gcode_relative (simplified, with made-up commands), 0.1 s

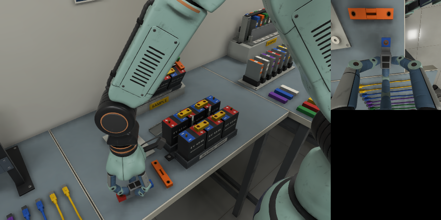R 310 277 58, 0 0 -100, -74 68 0, 20, tips 0 -20 146, 17 10 146, -12 7 145. Base. Camera -11 444 584, 59 -52 -62, -67 -74 -1

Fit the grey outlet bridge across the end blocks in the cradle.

G91 G1 X4.7 Y-19.4 Z11.5 A0.0 B0.0 C-7.9 S4.7
M100 (thumb) 0.0 1.1 -1.0
M100 (index) -1.6 -1.1 -1.0
M100 (middle) 1.6 -0.6 -0.6
